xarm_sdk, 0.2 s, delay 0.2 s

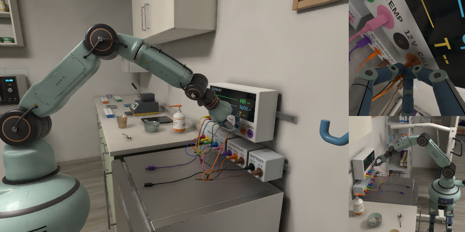R -158 -744 220, -3 -72 -69, -88 -32 36, 2, tips 0 -13 145, 1 1 141, -10 8 145. Base. Camera -850 -195 483, 90 -36 -24, -37 -93 0
arm.set_servo_cartesian([-157.5, -743.9, 219.5, 152.3, -38.5, -52.1])
arm.set_gripper_position(12)
arm.move_thumb(0.0, -12.7, 145.2)
arm.move_index(1.2, 0.8, 140.6)
arm.move_middle(-9.9, 8.3, 145.1)
base.move(0.0, 0.0, 0.0)

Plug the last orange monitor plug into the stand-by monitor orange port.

arm.set_servo_cartesian([-157.5, -744.4, 219.0, 152.4, -38.5, -52.1])
arm.set_gripper_position(60)
arm.move_thumb(0.0, -15.8, 144.8)
arm.move_index(6.6, 4.1, 142.1)
arm.move_middle(-12.4, 10.1, 144.9)
base.move(0.0, 0.1, 0.0)
